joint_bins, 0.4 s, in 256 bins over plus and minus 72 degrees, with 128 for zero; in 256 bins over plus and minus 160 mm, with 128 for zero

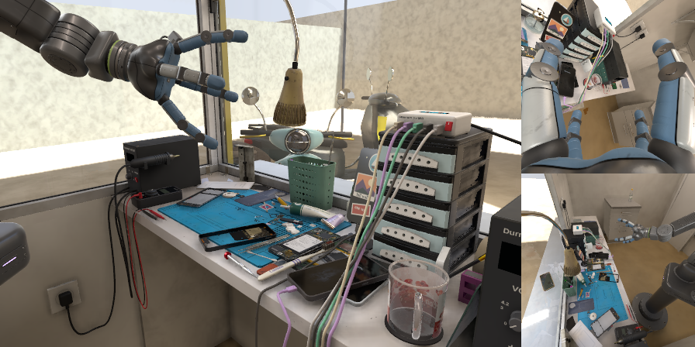R joints -67 -10 -38 132 63 -35 26, 541 136 337, 95 -2 -30, 3 -99 17, 150, tips 0 -86 147, 86 0 147, 0 86 147, -86 0 147. Camera 641 -450 361, -8 96 -26, 100 7 -3

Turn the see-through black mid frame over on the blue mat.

143 141 145 134 103 133 175 255 128 128 128 128 128 128 128 128 128 128 128 128
